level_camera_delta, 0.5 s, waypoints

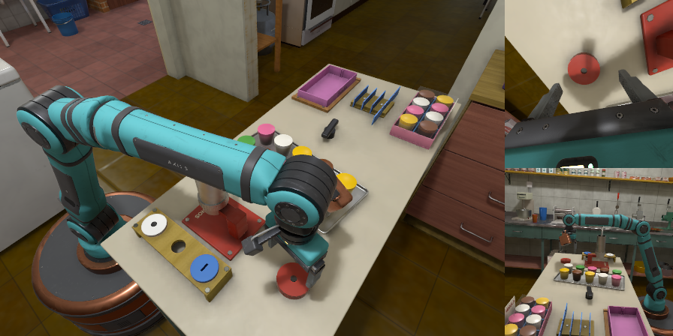R 58 549 260, -1 100 1, -63 -1 78, 98. Base. Camera 642, -3 73 69, 100 4 0

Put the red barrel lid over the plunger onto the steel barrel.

R509523492499495500500 B500500500
